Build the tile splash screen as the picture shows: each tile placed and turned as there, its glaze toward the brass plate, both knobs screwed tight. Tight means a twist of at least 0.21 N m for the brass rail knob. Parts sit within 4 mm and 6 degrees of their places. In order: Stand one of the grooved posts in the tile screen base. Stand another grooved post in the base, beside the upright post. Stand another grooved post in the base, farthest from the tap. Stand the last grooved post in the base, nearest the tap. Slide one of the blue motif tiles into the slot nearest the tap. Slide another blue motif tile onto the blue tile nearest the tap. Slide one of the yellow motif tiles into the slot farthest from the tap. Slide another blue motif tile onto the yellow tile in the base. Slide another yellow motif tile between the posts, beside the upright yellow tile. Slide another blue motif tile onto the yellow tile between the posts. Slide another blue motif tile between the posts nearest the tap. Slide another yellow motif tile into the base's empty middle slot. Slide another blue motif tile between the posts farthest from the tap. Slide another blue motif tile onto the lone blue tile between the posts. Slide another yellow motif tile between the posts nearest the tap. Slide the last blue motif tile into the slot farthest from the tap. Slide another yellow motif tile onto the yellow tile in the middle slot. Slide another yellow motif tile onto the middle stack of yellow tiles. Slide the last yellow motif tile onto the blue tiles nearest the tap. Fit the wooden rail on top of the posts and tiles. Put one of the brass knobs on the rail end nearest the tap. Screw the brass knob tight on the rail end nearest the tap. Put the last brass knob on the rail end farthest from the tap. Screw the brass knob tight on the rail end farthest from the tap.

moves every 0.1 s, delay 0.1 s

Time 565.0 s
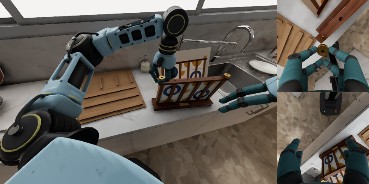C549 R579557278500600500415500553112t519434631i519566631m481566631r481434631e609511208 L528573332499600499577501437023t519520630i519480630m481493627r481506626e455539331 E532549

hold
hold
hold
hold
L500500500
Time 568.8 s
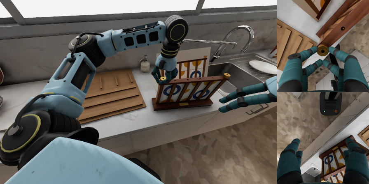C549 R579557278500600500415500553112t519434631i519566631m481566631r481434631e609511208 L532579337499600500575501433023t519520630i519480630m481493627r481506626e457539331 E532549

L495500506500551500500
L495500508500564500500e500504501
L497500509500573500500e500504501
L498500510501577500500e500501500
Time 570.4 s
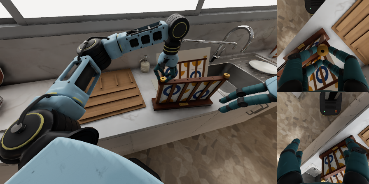C549 R579557278500600500415500553112t519434631i519566631m481566631r481434631e609511208 L536579344501600500420501560023t519520630i519480631m481493627r481506626e462543332 E532549

L503500490500579499500e505504500
L501500490500579499500e503503500
L499500489500579499500e501502500
L497501490501579499500
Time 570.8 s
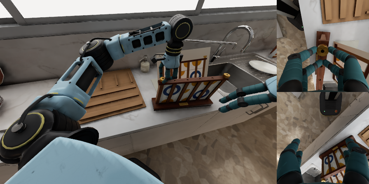C549 R579557278500600500415500553112t519434631i519566631m481566631r481434631e609511208 L538579341501600499493501600023t519519630i519480631m481493627r481506626e464544332 E532549

L494501490501579500500
L493500491501577500500
L492500494500567500500
L493500496500552500500
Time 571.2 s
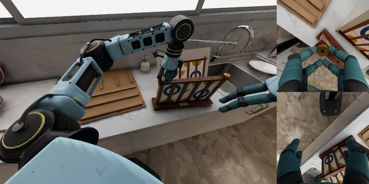C549 R579557278500600500415500553112t519434631i519566631m481566631r481434631e609511209 L537579338500600499571501570023t519519630i519480631m481493627r481506626e464545332 E532549

L495500498500533500500
hold
hold
hold
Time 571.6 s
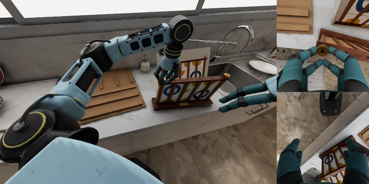C549 R579557278500600500415500553112t519434631i519566631m481566631r481434631e609511208 L536579337499600499595501531023t519519630i519480631m481493627r481506626e463546332 E532549

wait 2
Lt500495499i500510497m500502499r500498499
L499500500500498500500t500499500i500499500m500501500r500501500
L500500500500497500500t500502500i500498500m500498500r500502500
L500499500500495500500t500504500i500496500m500496500r500504500e500494499
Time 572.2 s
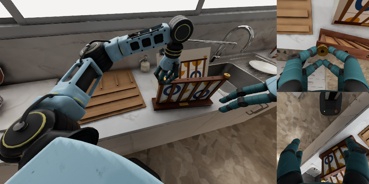C549 R579557278500600500415500553112t519434631i519566631m481566631r481434631e609511208 L536579337499600499596501529024t519520630i519479631m481493627r481506626e463546332 E532549

L500497500500489499500t500509500i500493500m500486502r500513502e499488499
L501495500500481499500i500492500m500484503r500516503
L503494500501469500500t500504500i500496500m500485503r500515504e502487498
L504494501501457500500m500490502r500511503e505490498
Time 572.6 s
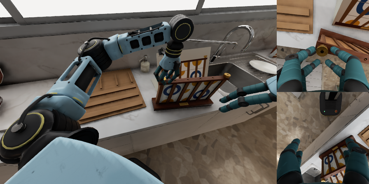C549 R579556278500600500415500553112t519434631i519566631m481566631r481434631e609510208 L536578337499600499593501536036t519526630i519474631m481486628r481514627e462543331 E532549

L506495503501444500500t500500501m500494502e507492498
L506496506501434500500m500496501r500504501e507494498
L505498508500428500500e507495498
L503499510500425500500e505495498
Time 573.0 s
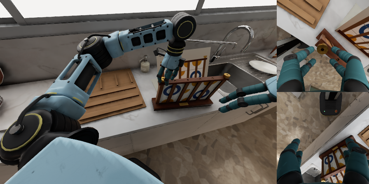C549 R579557278500600500415500553112t519434631i519566631m481566631r481434631e609511208 L538577338500600499566501575041t519528631i519471631m481473631r481526631e464540331 E532549

L500499511500424500500r500501500
L497499511500424500500
L495500510500424500500
L493500510500424500500e496497500
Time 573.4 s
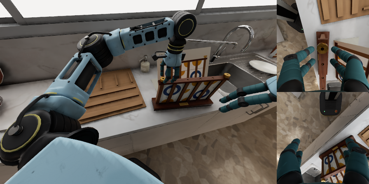C549 R579557278500600500415500553112t519434631i519566631m481566631r481434631e609511208 L539577342500600500481500598041t519529631i519471631m481472631r481528631e465539330 E532549

L491500508500424500500e493495500
L490499506500424500500
L488499503500425500500
L487499502500425500500
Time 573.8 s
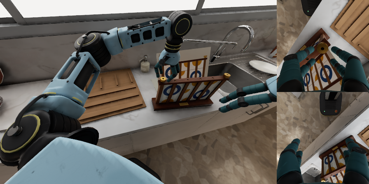C549 R579557278500600500415500553112t519434631i519566631m481566631r481434631e609511208 L537577345500600500414500552041t519529631i519471631m481472631r481528631e463538331 E532549

L487499500500424500500e488496500
L487499497499424500500
L488500494499424500500
L490499492500424500500
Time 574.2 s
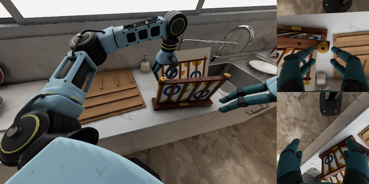C549 R579557278500600500415500553112t519434631i519566631m481566631r481434631e609511208 L533577345500600500404500472041t519529631i519471631m481472631r481528631e459537331 E532549

L491500490500424500500e491495499
L493499489500424500500e493494499
L495499488500424500500e494493498
L497499487500424500500e497493498
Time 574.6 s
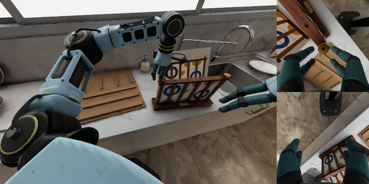C549 R579557278500600500415500553112t519434631i519566631m481566631r481434631e609511208 L530577343500600501456501410041t519529631i519471631m481472631r481528631e455536331 E532549

L500500487499424500500e500493498
L503500488500424500500e502493498
L505502488500424500500e505493498
L507503489500426500500e507494498
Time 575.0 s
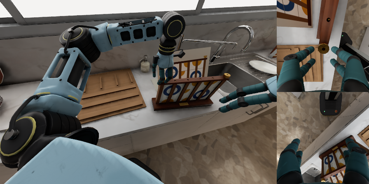C549 R579557278500600500415500553112t519434631i519566631m481566631r481434631e609511208 L530577339500600500536500407041t519529631i519471631m481472631r481528631e455533330 E532549

L507504492500436499500e506494498
L506504494500450499500e506497499
L503503497500468500500
L501501498
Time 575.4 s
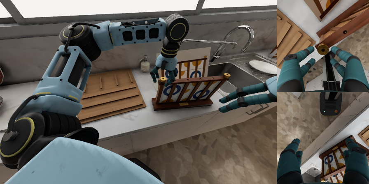C549 R579557278500600500415500553112t519434631i519566631m481566631r481434631e609511208 L532578337500600500589500455041t519529631i519471631m481472631r481528631e456531329 E532549

hold
hold
hold
hold
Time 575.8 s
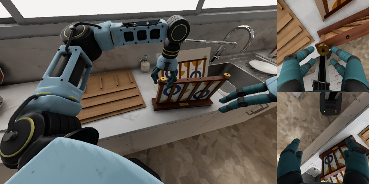C549 R579557278500600500415500553112t519434631i519566631m481566631r481434631e609511208 L533579336499600500595501468041t519529631i519471631m481472631r481528631e457531329 E532549

Lt500487499i500512500m500511500r500488500
L499500499500501500500
L499500499500503500500t500494500i500511500m500511500
L498500499500507500500t500501500i500499500m500505500
L496500500500516499500t500496499i500505498m500502499r500497499
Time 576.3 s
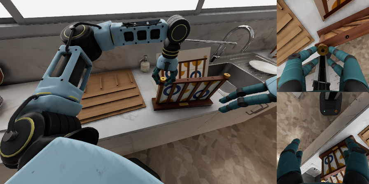C549 R579557278500600500415500553112t519434631i519566631m481566631r481434631e609511208 L533579336499600500595501468026t519521631i519478631m481480631r481519631e457531329 E532549

L494500501500527499500t500490497i500513496m500508497r500491497
L493500503500545500500t500485495i500520493m500515493r500484493
L491499505500560500500t500485494i500520492m500515493r500484493e495506502
L491499508500572500500i500519493m500510496r500490496e496506502
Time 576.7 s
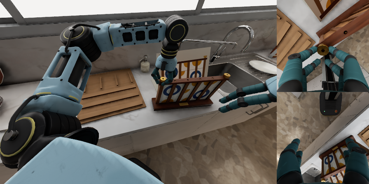C549 R579557278500600500415500553112t519434631i519566631m481566631r481434631e609511208 L532579337500600500583500445024t519520631i519480631m481489628r481510628e456533330 E532549

L492499510500577500500t499486495e497507502
L495499512501579500500m500505498e500508502
L497499512501579500500r500495497e502508502
L500499513500579500500e505506501
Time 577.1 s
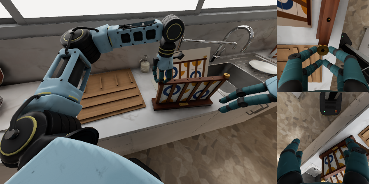C549 R579557278500600500415500553112t519434631i519566631m481566631r481434631e609511208 L530579340500600500518500402023t519520631i519480631m481493627r481506627e454535331 E532549

L502499512500579500500e507506501
L505499511500579500500e510505501
L507500509500579499500e511505501
L509500507500579499500e514506501
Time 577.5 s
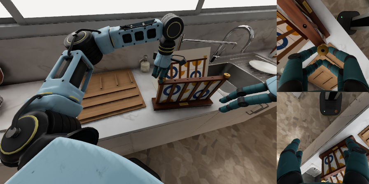C549 R579557278500600500415500553112t519434631i519566631m481566631r481434631e609511208 L531579343500600500437500422023t518520631i519480631m481493627r481506627e456537331 E532549

L510499505500579499500e514505500
L511499502501579500500e516505500
L512499499501579500500e515503499
L511500496501580500500e514503499
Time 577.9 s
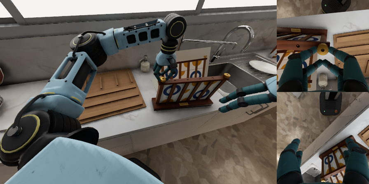C549 R579557278500600500415500553112t519434631i519566631m481566631r481434631e609511208 L534579345500600499400500497023t518519631i519480631m481493627r481506626e460538331 E532549

L510500494500580500500e513503499
L508500491500580500500e510502499
L507499489500579500500
L504499488500579499500t500488496i500520492
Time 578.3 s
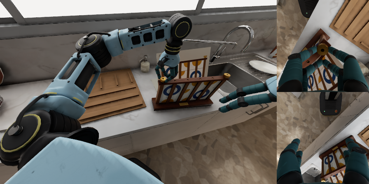C549 R579557278500600500415500553112t519434631i519566631m481566631r481434631e609511208 L538579344500600499433500575023t518519630i519480631m481493627r481506626e464539331 E532549

L502500487500579499500
L499500487500579500500e500502500
L496500487501580500500
L493499488500580500500
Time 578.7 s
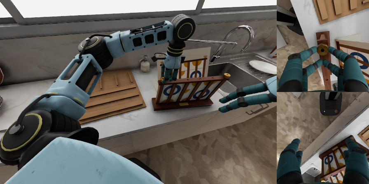C549 R579557278500600500415500553112t519434631i519566631m481566631r481434631e609511208 L539579340500600499513501599023t518519631i519480631m481493627r481506626e465541331 E532549

L491499490500578500500
L491500492500566500500
L492500494500552500500e494502501
L494499497500532500500
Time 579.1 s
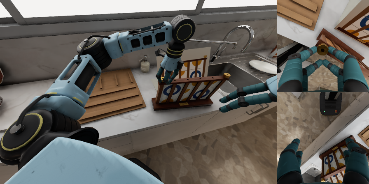C549 R579556278500600500415500553112t519434631i519566631m481566631r481434631e609511208 L537579337499600500583500556023t518519631i519480631m481493627r481506626e463542331 E532549

L496499498500517500500
hold
Lt500491497i499514495m500499500r500501500
Lt500495499i499509497m500495502r500505502
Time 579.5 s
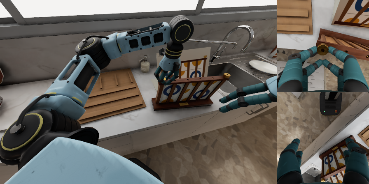C549 R579557278500600500415500553112t519434631i519566631m481566631r481434631e609511208 L536579336499600500595501531023t518519631i519480631m481493627r481506626e461542331 E532549

Li499509497
Li499509497
Li499509497
L498500500
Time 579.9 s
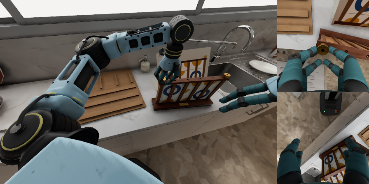C549 R579557278500600500415500553112t519434631i519566631m481566631r481434631e609511208 L536579336499600500595501530024t519520631i519480631m481490628r481509628e461542331 E532549

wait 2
L498500499500499500500t500495499i499507498
Lt500498500i500502500
L499499500500497500500t500501500i500499500m500499500r500501500
L499499500500495500500t500503500i500497500m500497500r500503500
L500497500500489500500t500505499i500495499m500494500r500506500
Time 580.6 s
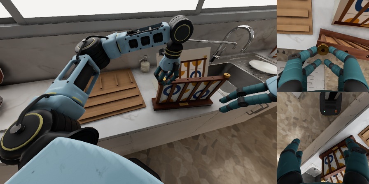C549 R579557278500600500415500553112t519434631i519566631m481566631r481434631e609511208 L535579336499600500595500531026t519521632i519479631m481488629r481510628e461542332 E532549

L501496500500481500500t500509500i500491500m500487502r500514502
L503494502500469499500t500506500i500494500m500487502r500514502
L505495503500457499500t500503500m500489502r500512502
L506496505500444500500e507495498
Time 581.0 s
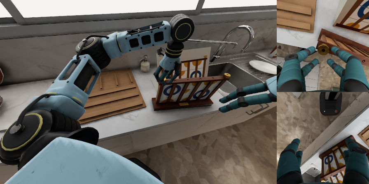C549 R579557278500600500415500553112t519434631i519566631m481566631r481434631e609511208 L536578337500600500588500548040t519529631i519472631m481478630r481521630e462541331 E532549

L506497507500434500500t500499500e508494498
L505498509500428500500e507494498
L503499510501426500500m500499500e504494498
L500499511501425500500
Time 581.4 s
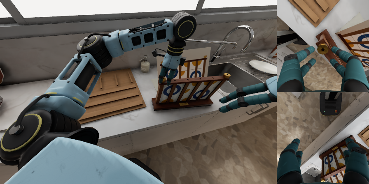C549 R579557278500600500415500553112t519434631i519566631m481566631r481434631e609511208 L538577339500600500540500592041t519529631i519471631m481473631r481528631e464540331 E532549

L498500511500425500500
L495499511500424500500
L493500510500424500500e497497500
L491500508500424500500e494496500
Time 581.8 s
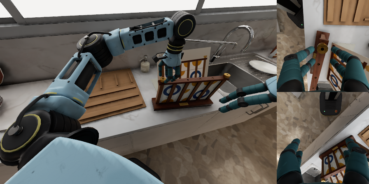C549 R579557278500600500415500553112t519434631i519566631m481566631r481434631e609511208 L538577342500600500470500595041t519528631i519471631m481472631r481528631e464539331 E532549

L489500506500425500500e491495500
L488499503500425500500
L487499502500425500500r500501500
L487499499500424500500
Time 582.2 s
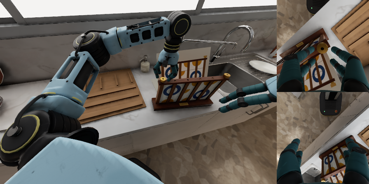C549 R579557278500600500415500553112t519434631i519566631m481566631r481434631e609511208 L535577345499600500406500533041t519528631i519471631m481472631r481528631e462537331 E532549

L487499497500424500500e488497500
L488499495500424500500e489496500
L490499492500425500500e489494499
L491500490500425500500e490495499
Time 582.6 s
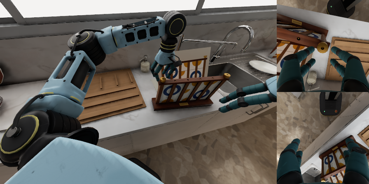C549 R579557278500600500415500553112t519434631i519566631m481566631r481434631e609511208 L532577345500600500412500453041t519528631i519471631m481472631r481528631e458537331 E532549

L493500489500425500500e492495499
L495499488499424500500e495496499
L497499487499424499500e495493498
L500500487500424500500
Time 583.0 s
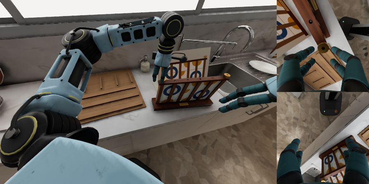C549 R579557278500600500415500553112t519434631i519566631m481566631r481434631e609511208 L529577342500600500474500403041t519528631i519471631m481472631r481529631e455535330 E532549

L502500487500424500500
L505502488500424500500
L507503490500426500500
L507504492500436500500e507494498
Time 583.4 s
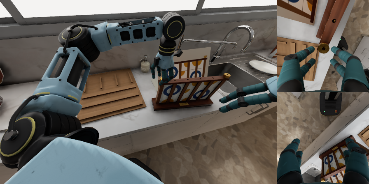C549 R579557278500600500415500553112t519434631i519566631m481566631r481434631e609511208 L530577338500600500554500416041t519528631i519471631m481472631r481529631e454533330 E532549

L506504494500450500500
L503502496500468499500
L501501498
hold
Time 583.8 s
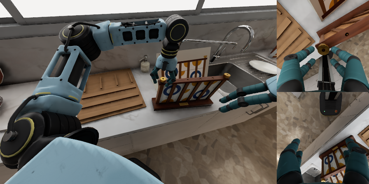C549 R579557278500600500415500553112t519434631i519566631m481566631r481434631e609511208 L532578336500600500593500462041t519528631i519471631m481472631r481529631e456531329 E532549

hold
hold
hold
L500499499500501500500t500488500i500512500m500512500r500489500
hold
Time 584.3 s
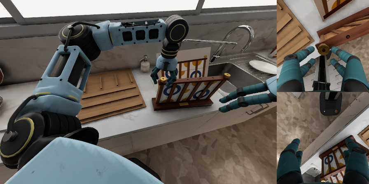C549 R579557278500600500415500553112t519434631i519566631m481566631r481434631e609511208 L532579336501600500595499468040t519528631i519472631m481472631r481528631e456531329 E532549

L500499499500503500500t500492500i500508500m500508500r500492500
L498500499500507500500t500498498i500502499m500502499r500498499
L496500500500516500500t500494497i500510496m500507497r500493497
L494500501500527500500t500489495i500517493m500514494r500486494
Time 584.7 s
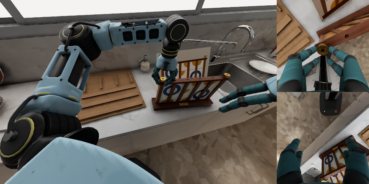C549 R579557278500600500415500553112t519434631i519566631m481566631r481434631e609511208 L532578336501600500594500465026t519521632i519478631m481482631r481519631e456531329 E532549

L493499503500544500500
L492499506500560500500t500486496i500518494m500512496r500488496e496506502
L492499508500571500500i500518494m500506498r500494498e496506502
L493499510501577500500e498506502
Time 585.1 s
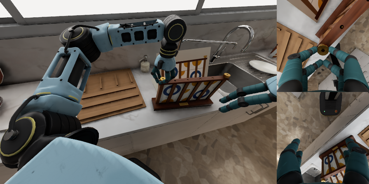C549 R579557278500600500415500553112t519434631i519566631m481566631r481434631e609511208 L531579337500600499565499424023t519520630i519481630m481494626r481507626e455533330 E532549

L495500512501579500500i500518493e500507502
L497500512501579500500e503507502
L500500512500579500500e507508502
L503500512500579500500e508506501
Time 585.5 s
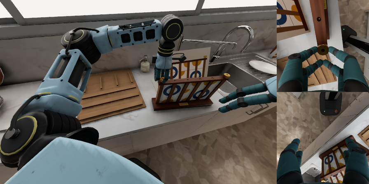C549 R579557278500600500415500553112t519434631i519566631m481566631r481434631e609511208 L530579341500600500486500401023t519520631i519481630m481494626r481507626e454535331 E532549

L505499511500579500500e511506501
L507499509500579500500e512504500
L509500507500579500500e514504500
L511500504501579499500e514504500
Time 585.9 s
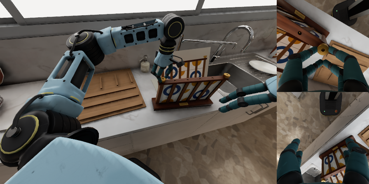C549 R579557278500600500415500553112t519434631i519566631m481566631r481434631e609511208 L532579345499600499416499447023t519520631i519481630m481494626r481507626e457537331 E532549

L511500502500579499500e515505500
L511500499500580499500e515505500
L511500496500580500500e513503499
L510499494501580500500e511503499
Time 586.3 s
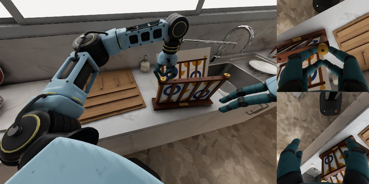C549 R579557278500600500415500553112t519434631i519566631m481566631r481434631e609511208 L536579345499600499405500530023t519519631i519480631m481494626r481507626e461538331 E532549

L508499491501579499500e509504500
L506500490501579499500e507503500
L504500488500579500500i501520492e505504500
L502500487500579500500e503503500
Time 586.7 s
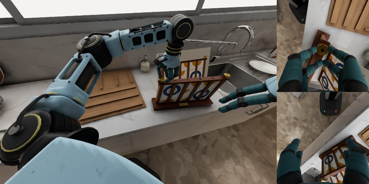C549 R579557278500600500415500553112t519434631i519566631m481566631r481434631e609511208 L538579342500600500461500592023t519519631i519480631m481494626r481507626e464539331 E532549

L499500487500579500500e501505501
L496500487500580500500e497504501
L493499488500580500500e493503501
L491500489500577500500
